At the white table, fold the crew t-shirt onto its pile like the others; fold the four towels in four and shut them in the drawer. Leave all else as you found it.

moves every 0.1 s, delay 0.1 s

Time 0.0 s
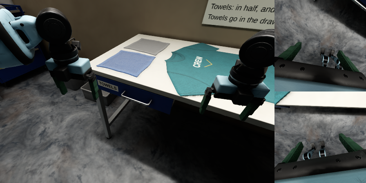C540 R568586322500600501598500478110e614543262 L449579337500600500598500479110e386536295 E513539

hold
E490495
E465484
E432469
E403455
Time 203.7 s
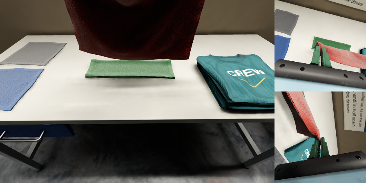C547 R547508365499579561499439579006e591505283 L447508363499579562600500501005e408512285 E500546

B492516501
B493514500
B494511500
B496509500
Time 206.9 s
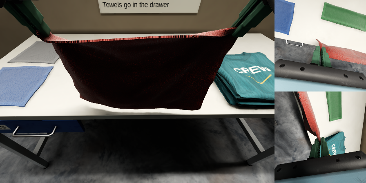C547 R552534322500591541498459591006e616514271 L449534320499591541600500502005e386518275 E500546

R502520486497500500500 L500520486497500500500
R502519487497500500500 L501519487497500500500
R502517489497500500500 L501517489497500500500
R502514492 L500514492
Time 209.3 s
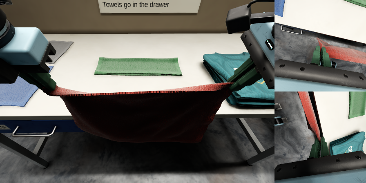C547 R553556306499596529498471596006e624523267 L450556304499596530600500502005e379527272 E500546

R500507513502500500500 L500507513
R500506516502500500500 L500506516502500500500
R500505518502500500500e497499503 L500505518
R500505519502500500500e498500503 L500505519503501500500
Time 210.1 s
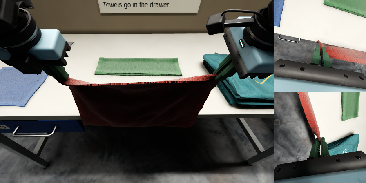C547 R553560320499594535498465594006e622526270 L450560319500594535600500502005e380531275 E500546

R500501527505500500500 L500501527505500500500
R500501528505500500500 L499500529505500500500e503500503
R499501529505500500500 L499501529505500500500
R499501530506500500500 L500500530506500500500
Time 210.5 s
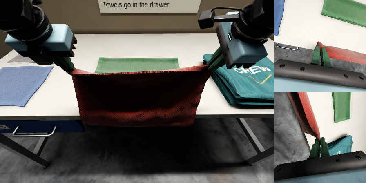C547 R553561332500591541498459591006e619527274 L449561330500591541600500502005e382532277 E500546

R500501531506500500500e493501507 L500501530506500500500
R500501529506500500500e493499506 L500501529506500500500
R499501527506500500500 L500502528505500500500
R500502526505500500500 L500502526505500500500
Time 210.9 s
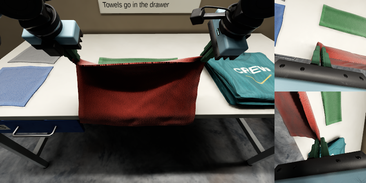C547 R553561345500588548498452587006e616528277 L449561343499588548600500502005e385533280 E500546

R500503525505500501500 L500503525505500500500
R500505524505500501500 L500505524505500500500
R499506524505500500500 L500506524505500500500
R499507524505500500500 L499507523506500500500e503504503
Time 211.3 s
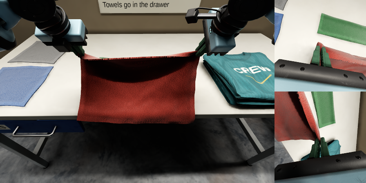C547 R553563356499584554499446584006e613530280 L449563354499584554600500502005e388536282 E500546

R500508523505500500500 L499508522506500500500e503503504
R500508521505500500500 L500507521505500500500
R499508520505500500500 L501508520504500500500
R500509520505500500500 L500509520504500500500
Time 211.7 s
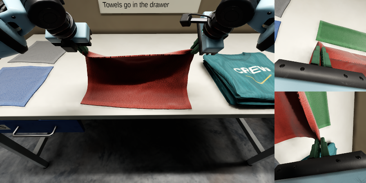C547 R552566366499580560498440580006e610533283 L449567364499580560600500502005e390538284 E500546

R500510519505500500500e495503504 L500509520505500500500
R500510519505500500500e494503505 L500510519505500500500
R499509519505500500500 L499510518504500500500
R500510518504500500500 L500510518504500500500
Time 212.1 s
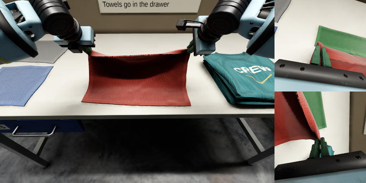C547 R552570374499576565498435576005e608535285 L449570372499576565600500502005e392541286 E500546

R500511515503500500500 L500512516504500500500
R500508512503500501500 L500508512503500500500
R500506509503500500500 L500505508502500500500
R500503505 L500502505
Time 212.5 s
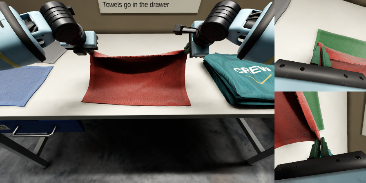C547 R552575380499573569499431573005e606538287 L449575379499573569600500502005e394544288 E500546

hold
hold
hold
hold
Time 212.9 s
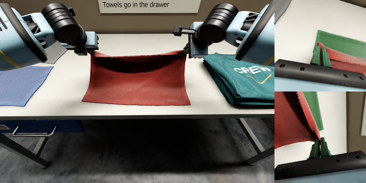C547 R552575381499572570498430572005e605539287 L449575380499572569600500502005e395545288 E500546

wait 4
R500502496 L500502497
R500504492 L499504493
R500505488 L499506489e493499496
R499506486 L499506487499500500500
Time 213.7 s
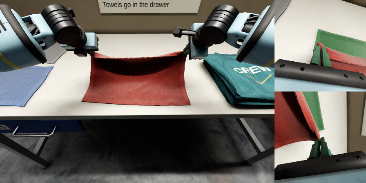C547 R552576379499572570498430572005e606539287 L449576378499572569600500502005e394545287 E500546

R499508485 L500507486
R499509484 L500509486498500500500
R500509483 L499509485
R499509483 L499509484498500500500
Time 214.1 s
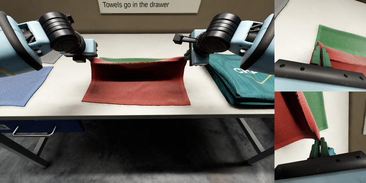C547 R552579373499572570498430572005e610541284 L449579372499573568600500502005e391545285 E500546

R500510483 L499510483498500500500
R499512482499500501500e508502494 L500512483498500500500
R500513481e509502493 L500513481498500500500
R500513480499500500500 L500514480497500500500
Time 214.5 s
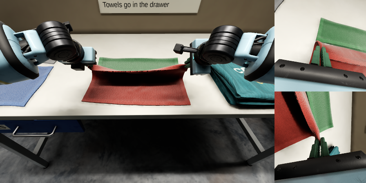C547 R552584365499572569499431572005e614542282 L449584365499575566600500502005e387547283 E500546

R500515480498500499500 L500515480497500500500
R500516481 L500516480497500500500
R500516482498500500500 L499515482e494503495
R500514483 L500514484498500500500
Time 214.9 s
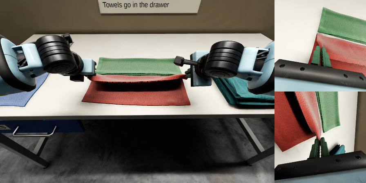C547 R551590357499573568498432573005e617545279 L449590356499578563600500502005e384550281 E500546

R500513484 L500513485497500500500
R500513485499500500500 L500514486497500500500
R500513486498500500500 L500514487497500500500
R500514486498500500500 L500514487497500500500
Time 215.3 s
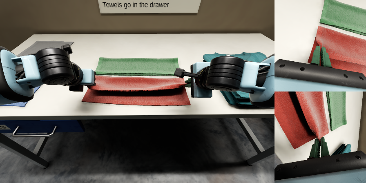C547 R551596350499574567499433574005e619547277 L448596350499580560600500502005e382552279 E500546

R500513487 L499514488497500500500
R500512488499500500500 L499513489497500500500
R500511489e502501498 L500511490497500500500
R500510490499500500500 L500510491
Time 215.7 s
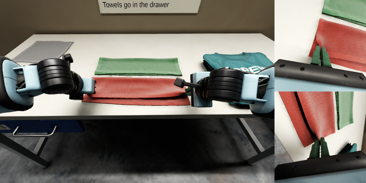C547 R551602344499576565498435576006e621550276 L448602344499582557600500502005e381554278 E500546

R500507493 L500508493498500500500
R500506494499500500500 L500506495
R500503497 L500504497
hold
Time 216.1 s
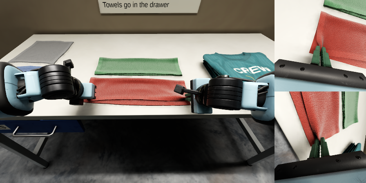C547 R551605341499577564499436576006e621551275 L448606341499584555600500502005e380556277 E500546

L500500500
hold
R500500500
R500500498 L500500499
R500500496 L500500497
R500500495 L499500495
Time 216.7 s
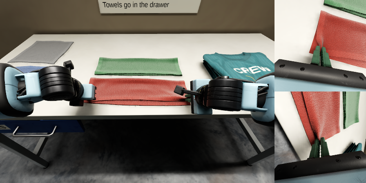C547 R551605340499577564499436577006e621551275 L448606341499584555600500502005e380556277 E500546

R501500495 L499500495
R501500495 L500500496e498496499
R501500496 L500500497
hold
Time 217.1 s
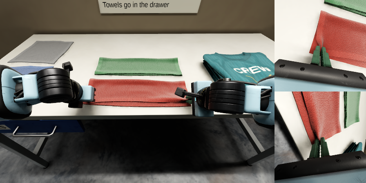C547 R552605338499577564498436577006e622551274 L448606339499584555600500502005e379555276 E500546

R500500499
hold
hold
R500499499500500500506 L499499500500500500507
R500498499500500500517 L498499499500500500519
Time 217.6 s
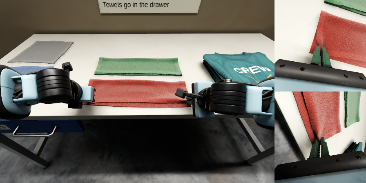C547 R552605337499577564499436577006e622551274 L448606339499584555600500502005e379555276 E500546

R500496498 L498498499
R500495497500500500504 L498497499500500500504
R501494495 L497494497499500500500
R503492492499500500505 L496491495499500500504
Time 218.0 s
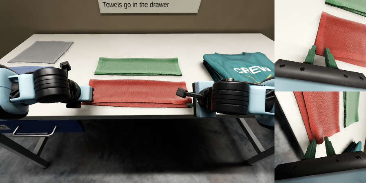C547 R552604336499577564499436577026e623550274 L447605338499584554600500502028e378554275 E500546

R505489489 L495488493498500500500
R506487487499500500504 L494485491498500500503
R507486489498500500500 L494484491497500500500
R507485493497500500503 L494484493496500500503
